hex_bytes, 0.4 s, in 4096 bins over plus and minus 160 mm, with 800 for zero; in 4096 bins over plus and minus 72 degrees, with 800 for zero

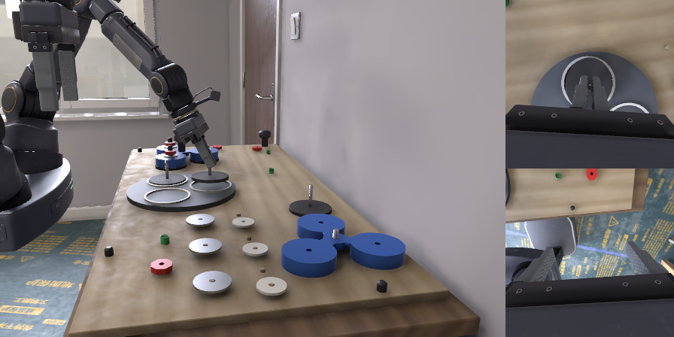R -273 62 599, 0 100 0, 19 0 -98, 110. L -106 267 1015, 43 90 -4, -8 0 -100, 6. Base. Camera 358, 0 27 96, 100 0 0

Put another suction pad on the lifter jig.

8008008008008008000007BE7FF895800800800FFB800800800
